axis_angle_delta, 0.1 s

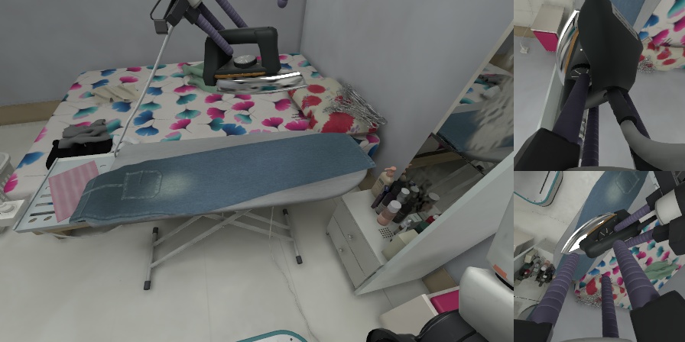R 613 -149 1228, 13 22 -97, 11 97 23, 62. L 676 -89 1136, -1 -65 -76, 95 24 -22, 45. Camera 136 -18 1304, 66 -15 -74, -22 -98 0

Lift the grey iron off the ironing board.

right position: -0.1 0.0 0.0; rotation: -0.26 -0.96 0.09 0.1
left position: -0.9 -1.5 2.0; rotation: 0.58 -0.16 0.80 0.3; gripper: 3.6
